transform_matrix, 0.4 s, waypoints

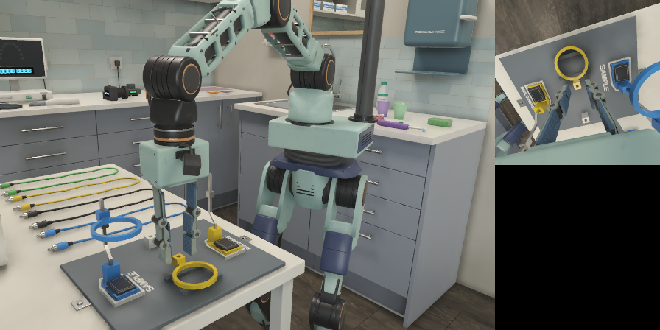R 685 12 44, 0 0 -100, 95 -32 0, 36. Camera 1163 403 367, -84 -46 -28, -48 88 2
matrix: 0.325 0.946 -0.001 0.685 0.946 -0.325 -0.002 0.012 -0.002 -0.001 -1.000 0.044; gripper: 0.036

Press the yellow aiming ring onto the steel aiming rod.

matrix: 0.317 0.948 0.003 0.685 0.948 -0.317 0.001 0.012 0.002 0.002 -1.000 0.034; gripper: 0.035
